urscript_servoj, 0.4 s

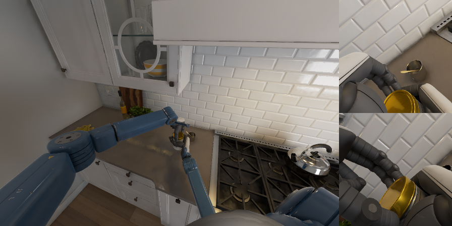R joints -5 -1 11 104 -11 -11 99, 766 -354 143, 91 40 -7, 40 -91 0, 17, tips 19 41 173, 29 88 176, 5 72 175, -18 81 172, -39 124 155. L joints 78 -9 -93 69 57 -53 39, 716 -378 195, 0 -2 -100, -68 74 -1, 77, tips 22 -14 176, 33 -113 178, 8 -113 177, -15 -61 79, -31 -60 72. Torso joints 598. Camera 140 -41 818, 76 -35 -54, -41 -91 0
servoj([-0.0918, -0.0135, 0.1931, 1.8119, -0.1876, -0.1983, 1.7195]) # right
rq_move(222) # right
set_thumb([0.019, 0.041, 0.173]) # right
set_index([0.029, 0.088, 0.176]) # right
set_middle([0.005, 0.072, 0.175]) # right
set_ring([-0.018, 0.081, 0.172]) # right
set_little([-0.039, 0.124, 0.155]) # right
servoj([1.3675, -0.1498, -1.6213, 1.1958, 1.0016, -0.9186, 0.6841]) # left
rq_move(111) # left
set_thumb([0.022, -0.014, 0.176]) # left
set_index([0.033, -0.113, 0.178]) # left
set_middle([0.008, -0.113, 0.177]) # left
set_ring([-0.015, -0.061, 0.079]) # left
set_little([-0.031, -0.060, 0.072]) # left
set_torso([0.598])

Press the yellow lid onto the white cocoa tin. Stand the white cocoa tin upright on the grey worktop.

servoj([-0.0923, -0.0070, 0.1874, 1.8318, -0.1925, -0.2420, 1.7118]) # right
rq_move(250) # right
set_thumb([0.024, 0.060, 0.169]) # right
set_index([0.029, 0.079, 0.174]) # right
set_middle([0.005, 0.071, 0.174]) # right
set_ring([-0.018, 0.079, 0.172]) # right
set_little([-0.039, 0.124, 0.156]) # right
servoj([1.3659, -0.1471, -1.6208, 1.1981, 0.9994, -0.9174, 0.6836]) # left
set_thumb([0.022, -0.013, 0.176]) # left
set_little([-0.030, -0.059, 0.072]) # left
